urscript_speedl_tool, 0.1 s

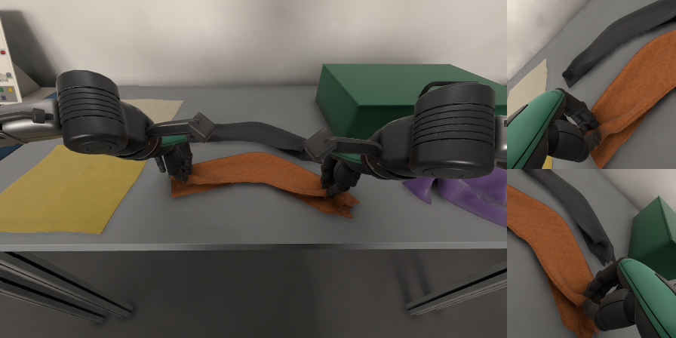R 150 288 243, -1 100 -1, -1 1 100, 0, tips 16 44 122, 21 58 125, 4 56 124, -13 54 122, -28 55 109. L -146 289 282, -1 100 0, 0 0 -100, 0, tips 17 -43 122, 21 -58 125, 4 -59 125, -13 -54 122, -28 -56 109. Base. Head 0 23. Camera 313, 0 69 72, 100 0 0

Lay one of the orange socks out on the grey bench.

speedl(in_tool([0.000, 0.000, 0.000, 0.00, 0.00, 0.00]), a=5) # right
rq_move(227) # right
set_thumb([-0.005, -0.043, 0.012]) # right
set_index([0.001, 0.020, 0.005]) # right
set_middle([0.000, 0.011, 0.002]) # right
set_ring([0.000, 0.015, 0.000]) # right
set_little([0.000, 0.011, 0.000]) # right
speedl(in_tool([0.000, 0.000, 0.000, 0.00, 0.00, 0.00]), a=5) # left
rq_move(230) # left
set_thumb([-0.005, 0.038, 0.006]) # left
set_index([0.001, -0.024, 0.005]) # left
set_middle([0.000, -0.015, -0.001]) # left
set_ring([0.000, -0.011, 0.000]) # left
set_little([0.000, -0.011, 0.000]) # left
set_base([0.000, 0.000, 0.00])
set_head([0.00, 0.00])
